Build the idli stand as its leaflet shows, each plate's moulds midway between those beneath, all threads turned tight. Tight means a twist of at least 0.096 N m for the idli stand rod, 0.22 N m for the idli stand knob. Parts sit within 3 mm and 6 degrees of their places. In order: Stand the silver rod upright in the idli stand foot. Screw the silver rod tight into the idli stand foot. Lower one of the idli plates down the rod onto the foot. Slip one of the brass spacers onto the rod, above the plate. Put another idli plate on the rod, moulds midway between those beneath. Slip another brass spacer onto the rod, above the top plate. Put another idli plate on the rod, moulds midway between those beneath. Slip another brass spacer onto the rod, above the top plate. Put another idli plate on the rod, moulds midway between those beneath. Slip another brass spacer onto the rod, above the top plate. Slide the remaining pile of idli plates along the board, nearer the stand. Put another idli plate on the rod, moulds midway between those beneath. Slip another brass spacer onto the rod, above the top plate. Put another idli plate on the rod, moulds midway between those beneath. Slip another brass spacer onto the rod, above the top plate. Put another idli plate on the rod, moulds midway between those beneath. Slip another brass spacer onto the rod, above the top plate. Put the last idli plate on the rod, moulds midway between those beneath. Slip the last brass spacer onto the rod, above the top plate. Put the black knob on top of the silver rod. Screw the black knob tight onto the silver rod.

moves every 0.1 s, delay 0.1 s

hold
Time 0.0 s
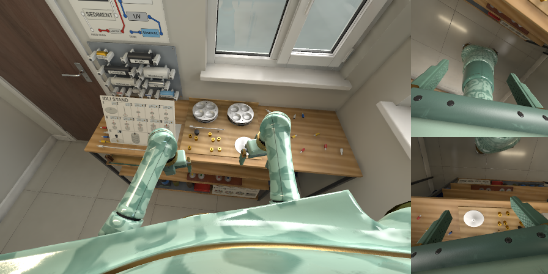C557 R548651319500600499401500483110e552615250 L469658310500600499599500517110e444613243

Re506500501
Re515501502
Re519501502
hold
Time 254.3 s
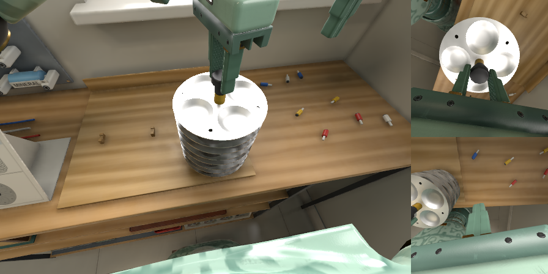C557 R550536322500600499594500534000e610506290 L506548306500600499470501595032e439515294

L501500500501542500500
L501500500501520500500
L501500499501505500500
hold
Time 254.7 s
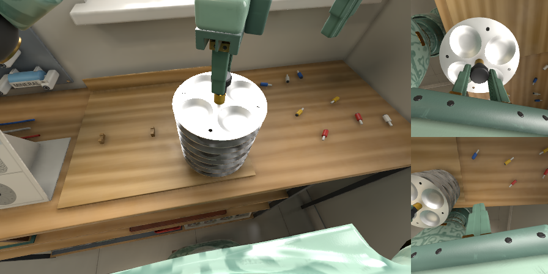C557 R550536322500600499594500534000e610506290 L506548306500600500528500596032e440517294

hold
hold
hold
L501500500501500500512
hold
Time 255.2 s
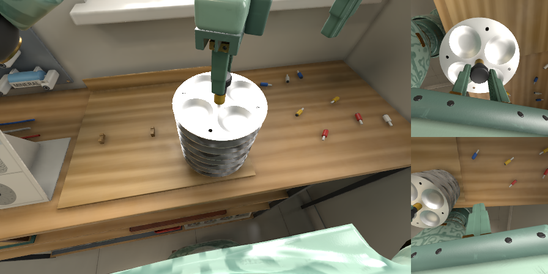C557 R550536322500600499594500534000e610506290 L506548306500600500528500596032e440517294

hold
L500499499
L499499499500487499500
L499499499500465499500
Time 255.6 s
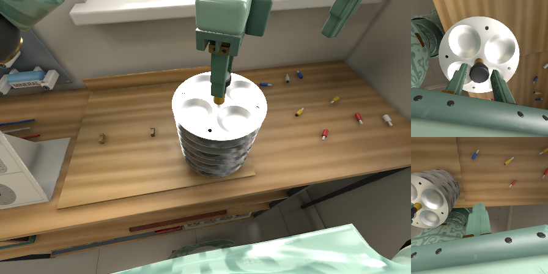C557 R550536322500600499594500534000e610506290 L506548306500600500526500597044e440517294

L500499500500451500500
L500499500500447500500
L500499499501446499500
L500499499501445499500
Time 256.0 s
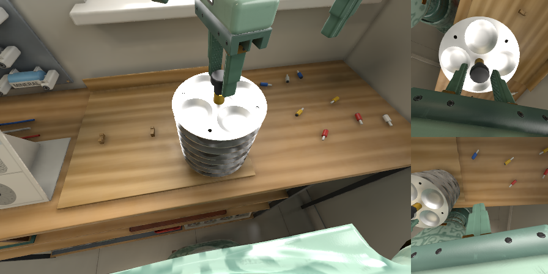C557 R550536322500600499594500534000e610506290 L506548307500600500454500589044e438509292

L499499499500445500500
L499499500500446500500
L500499500501446499500
L500499499501445499500
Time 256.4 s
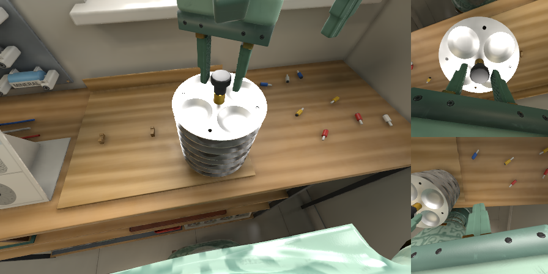C557 R550536322500600499594500534000e610506290 L506548307500600500403500524044e437498287

L500499499500447500500
L500499500500446500500e505484489
L500499500500446499500e501492494
L500500499500447499500e500497498
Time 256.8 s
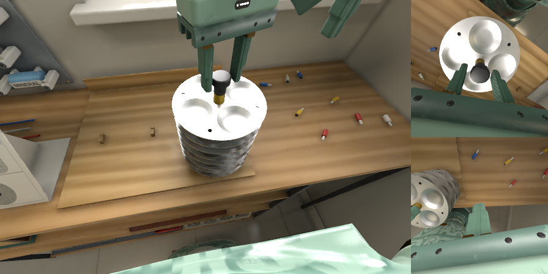C557 R550536322500600499594500534000e610507290 L506548307500600500417500444044e439489281

L499500499500446500500e500501501
L500499499500445500500e501501501
L500499499500446500500e501500500
L500499499500445500500e500500500
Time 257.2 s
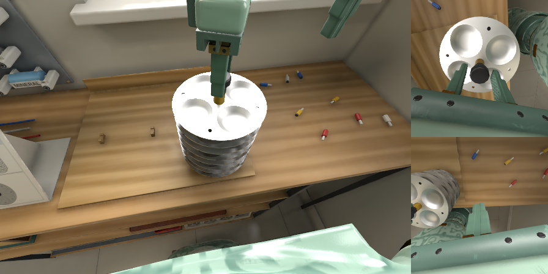C557 R550536322500600499594500534000e610506290 L506548307500600500485500401044e439489281

L500500499501445500500e500499499
L500500500501446500500e501499499
L500499500500445500500e501501501
L500499499500446499500e499501501
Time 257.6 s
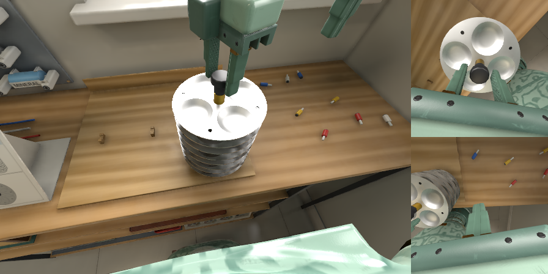C557 R550536322500600499594500534000e610506290 L506548307500600500564500423044e439488280

L500500499500446499500e499500500
L500500499500445500500e500499499
L500499499500445500500e500500500
L500499499501445500500e498502501
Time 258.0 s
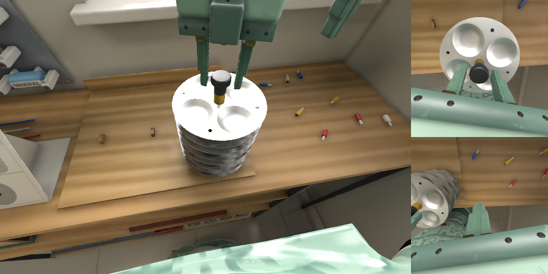C557 R550536322500600499594500534000e610507290 L506548306500600500600500496044e439488280

L500500500501446500500e500499499
L500500500500445499500
L500499499500457499500
L500499499500480500500
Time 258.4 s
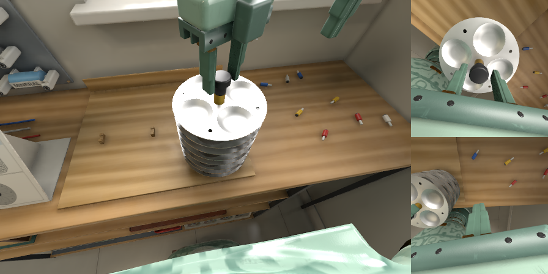C557 R550536322500600499594500534000e610506290 L506548307500600500572500570044e440486279

hold
hold
L499500499500500500477
L500499499
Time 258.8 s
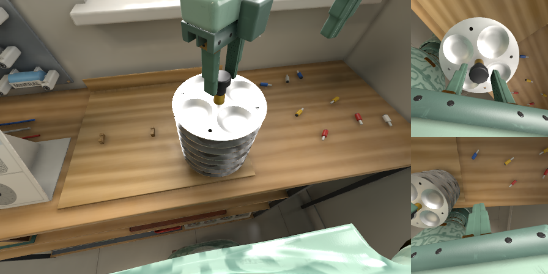C557 R550536322500600499594500534000e610506290 L506548307500600500565500576042e441484277

hold
hold
L500499499500513500500
L500500499500535500500
L500500499500550500500
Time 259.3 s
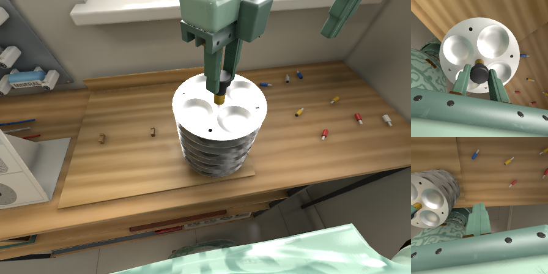C557 R550536322500600499594500534000e610506290 L506548307500600500570500571032e440485278

L500500499500555500500
L500500499499554500500
L500500499499554500500e496528517
L500500499499555501500
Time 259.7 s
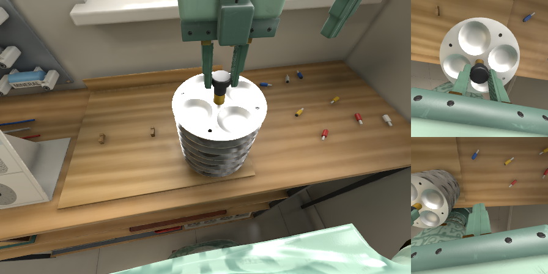C557 R550536322500600499594500534000e610506290 L506548306500600500600500500032e437495285

L501500500500555500500
L501500499500555500500
L500500499500554500500e503527511
L500500499499554501500
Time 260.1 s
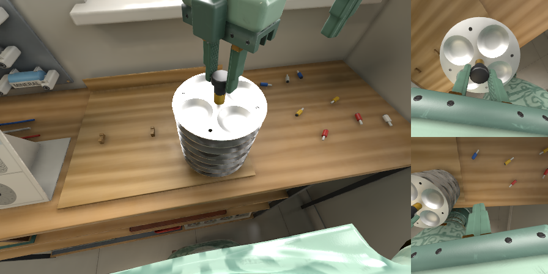C557 R550536322500600499594500534000e610506290 L506548306500600500566500425032e437506290

L501500499499555501500
L501500499500554500500e503513504
L500500499500554500500e501507502
L500500499499554500500e499501500
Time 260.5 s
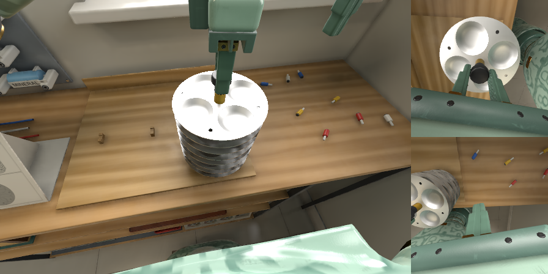C557 R550535322500600499594500534000e610506290 L506547306500600500488500401032e439514294

L500500500499554501500e501500500
L500500499500555501500e502499500
L500500499500554501500e501499500
L500500500499555501500e499497499
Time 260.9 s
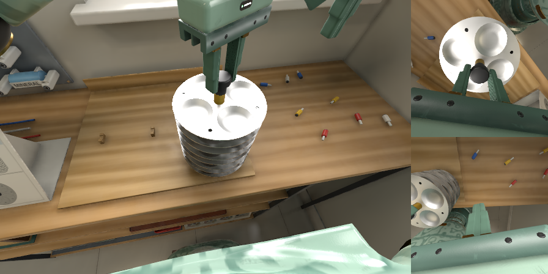C557 R550536322500600499594500534000e610507290 L506548307500600501419501442032e439516294

L500500500499554501500e502499500
L500500499500555501500e501500500
L500500500500555501500e501500500
L500500500500555501500e502499500
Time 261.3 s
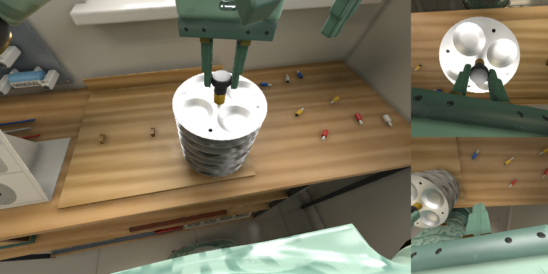C557 R550536322500600499594500534000e610506290 L506548306501600500402501521032e438516294

L500500500501555501500e502499500
L500500500501555501500e502499500
L501500500501554501500e500497499
L501500500501555501500e500497499
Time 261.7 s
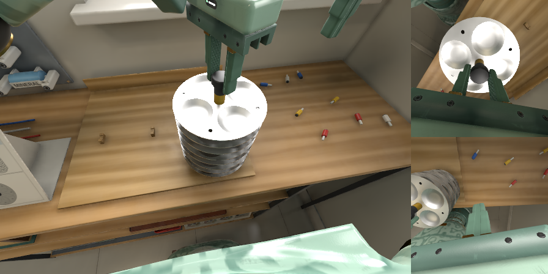C557 R550536322500600499594500534000e610506290 L506548307501600499450501587032e439516294

L500500500501555501500e501504501
L501500500501543500500
L501500500501520500500
hold
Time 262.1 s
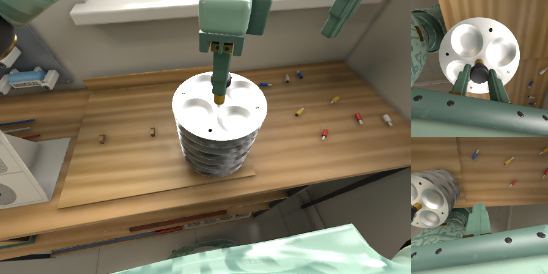C557 R550536322500600499594500534000e610506290 L506548306500600500524500597032e439517294

hold
L501500500501500500512
hold
hold
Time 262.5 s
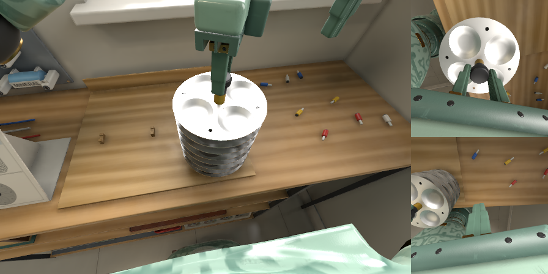C557 R550536322500600499594500534000e610506290 L506548307500600500529500596032e440517295

L500499499
L499499499500495500500
L499499499500476500500
L500499499500456499500
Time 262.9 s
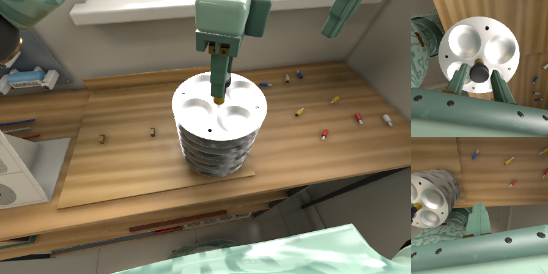C557 R550536322500600499594500534000e610506290 L506548307500600500526500597044e439517294

L500499499501447499500
L500499499500446500500
L500499500500446500500
L500499500501445499500
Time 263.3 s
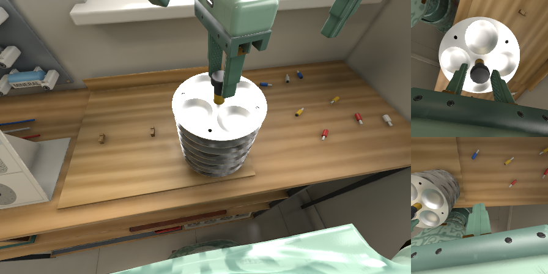C557 R550536322500600499594500534000e610506290 L506548306500600500454500589044e437507291

L499499499501445499500
L499499499500445500500
L500499499500446500500
L500499500501446500500
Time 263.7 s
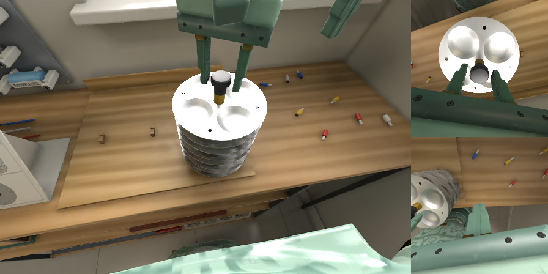C557 R550536322500600499594500534000e610506290 L506548306500600500403500525044e437497286

L500499500501447499500
L500499500500445499500e502489492
L500499499500445500500e501497498
L500500499500446500500e500499499
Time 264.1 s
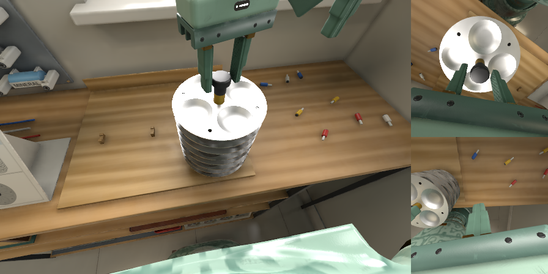C557 R550536322500600499594500534000e610506290 L506548307500600500417500444044e439489281

L500500499500445500500e500499499
L499500499500445500500e498502501
L500499500501446500500e498502501
L500499500501446500500e500499499
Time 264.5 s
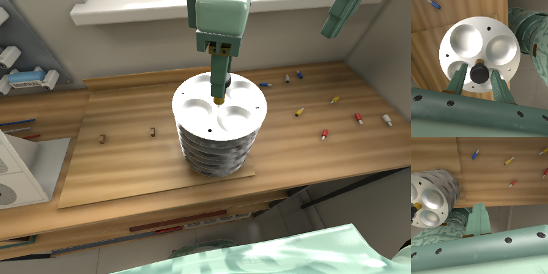C557 R550536322500600499594500534000e610506290 L506548306500600500485500401044e439489281

L500499499500445500500e501498498
L500500499500445499500e500499499
L500500500500445499500e499500500
L500499499500445500500e500501501
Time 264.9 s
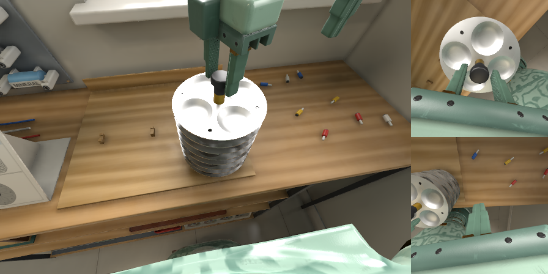C557 R550536322500600499594500534000e610506290 L506548306500600500563500423044e439488280

L500499499500445500500e500501501
L500500499501445500500e499499499
L500500500501446500500e500499499
L500499499500445499500e499501501
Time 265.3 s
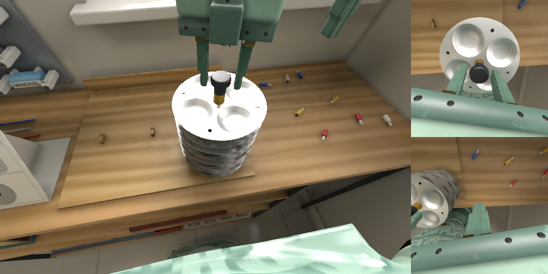C557 R550536322500600499594500534000e610506290 L506548306500600500600500495044e439488280

L500499499500445499500e501496497
L500500499500450500500
L500500500500468500500
L500499500
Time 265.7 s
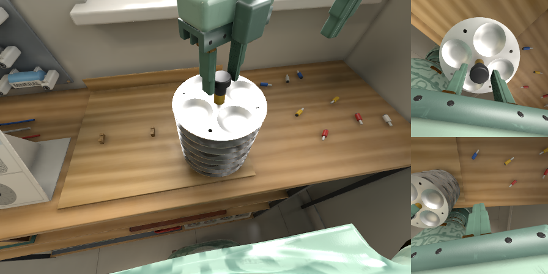C557 R550536322500600499594500534000e610506290 L506548306500600500572500570044e440486278

hold
L500499499501500500477
L500499499
hold
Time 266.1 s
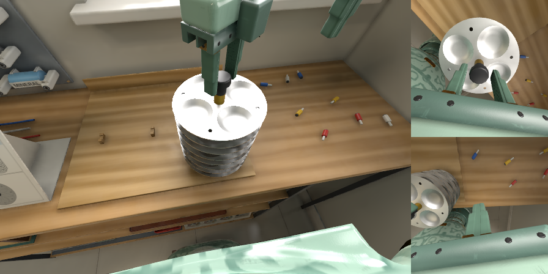C557 R550536322500600499594500534000e610506290 L506548306500600500565500576040e441485277

hold
L500500500500504500500
L500500499500522500500
L500501499499541500500
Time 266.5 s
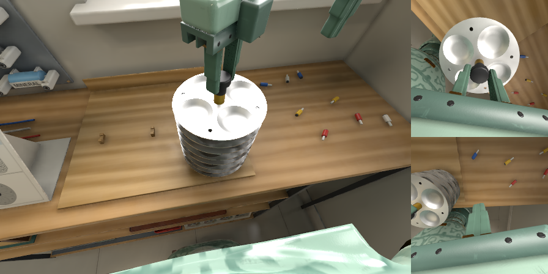C557 R550536322500600499594500534000e610506290 L506548307500600500566500575032e440485277

L500501499499550500500
L500501499499551501500
L500501499500551501500
L500501499499552501500
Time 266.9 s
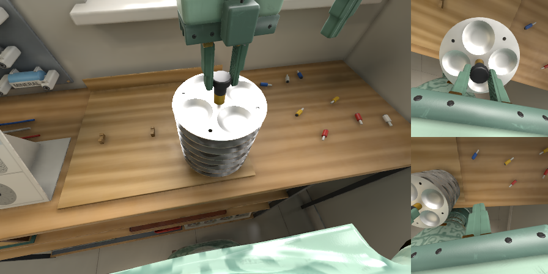C557 R550536322500600499594500534000e610506290 L506548306500600500599500516032e437493283

L500501499499551501500e500527515
L500501499500551501500
L500501499500551500500
L500501499499551500500
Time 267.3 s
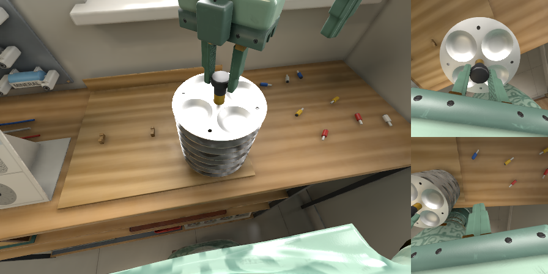C557 R550536322500600499594500534000e610506290 L506548306500600500581500441032e437504290

L501501499499551501500e505524509
L501501499500551501500
L500501499500551500500
L500501500499551500500e502510503
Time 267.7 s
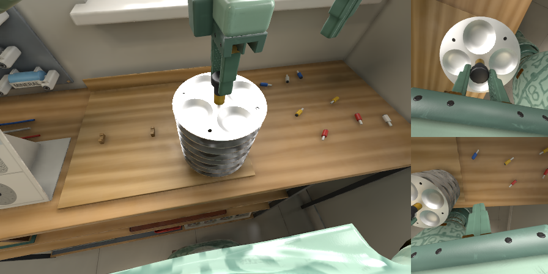C557 R550536322500600499594500534000e610507290 L506548307500600500516500401032e438513293

L501501499499551500500e500500500
L500501499500551501500e499497499
L500501500500551501500e500500500
L500501499499551501500e501503501
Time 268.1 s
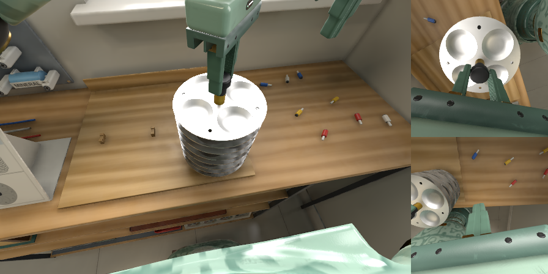C557 R550536322500600499594500534000e610507290 L506548307500600501443501418032e439515294

L500501499499551501500e502503501
L500501499499551501500e501500500
L500501499500551501500e499497499
L500501500500551501500e500496499
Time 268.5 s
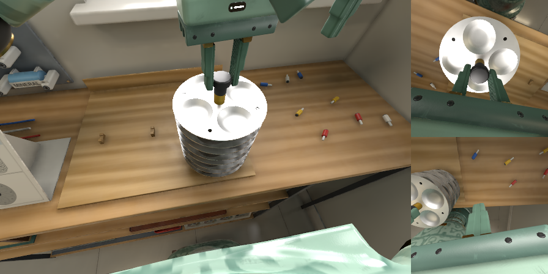C557 R550536322500600499594500534000e610506290 L506548307501600500402501482032e439516294

L500501500500552501500e501499500
L500501499500547501500e502503501
L500501500500530501500
hold
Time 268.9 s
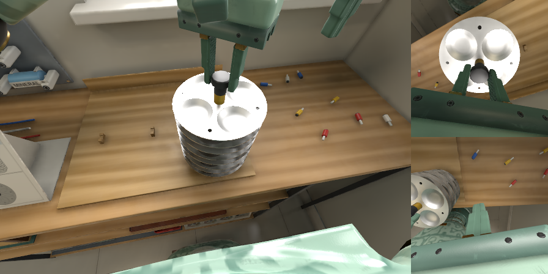C557 R550536322500600499594500534000e610506290 L506548306501600500416501555032e438516294

L501501499501502501500
hold
L500501500500502501500
L500501500500506501500e500496499
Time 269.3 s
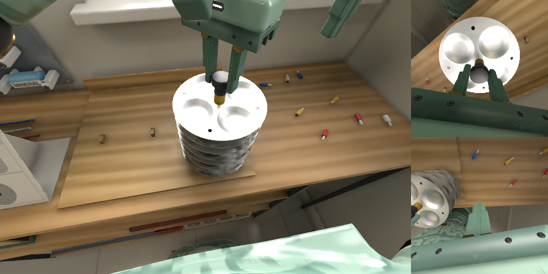C557 R550536322500600499594500534000e610506290 L506548306501600500421501562032e439516294

L500501499501511501500e500496499
L500501500501512500500
L501501500500512500500
L501501499500510501500
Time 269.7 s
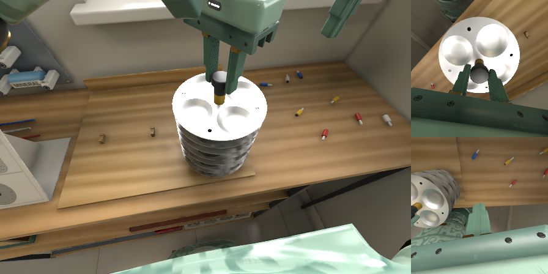C557 R550536322500600499594500534000e610506290 L506548307500600500430500571032e438516294

L501501499500506500500
L500501500500503500500
hold
hold
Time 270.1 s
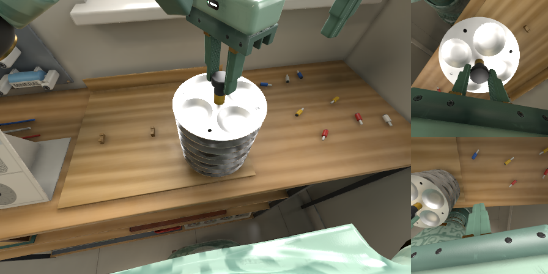C557 R550536322500600499594500534000e610506290 L506548307500600500437500578032e439517294

L501501499500506500500e500496499
L501501499500512500500
L500501499500513500500e500499500
L501501500500512500500
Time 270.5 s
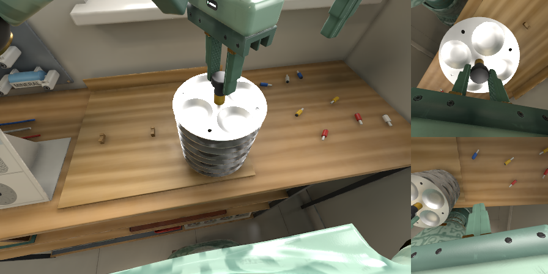C557 R550536322500600499594500534000e610507290 L506548307500600500444500583032e439516294

L500501500500509500500e500499500
L500501499500507500500
hold
hold
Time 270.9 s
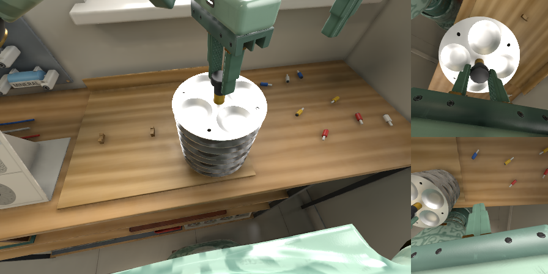C557 R550536322500600499594500534000e610506290 L506548306500600500455500590032e438515294

L500500499500507500500
L500500499500512500500
L500500499500513501500e500498499
L500500499500513501500
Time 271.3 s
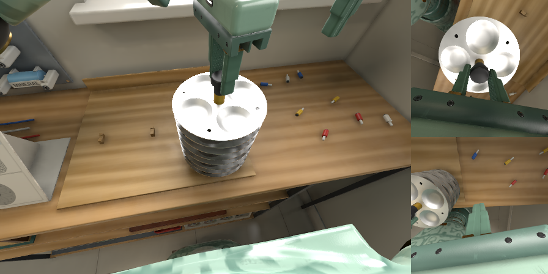C557 R550536322500600499594500534000e610506290 L506548306500600500464500593033e439516294

L500500499500510500500e500500500
L500500500500507500500
hold
L500500499
